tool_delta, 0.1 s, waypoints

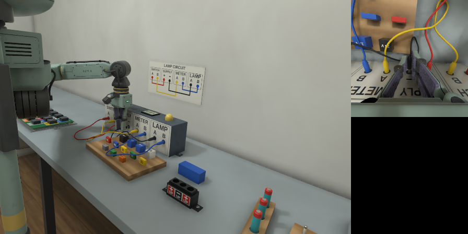R -209 326 925, 3 100 3, -77 1 64, 10. Base. Camera 392, 2 27 96, 100 -9 0

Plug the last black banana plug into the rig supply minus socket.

R490500500500500500490 B500500500
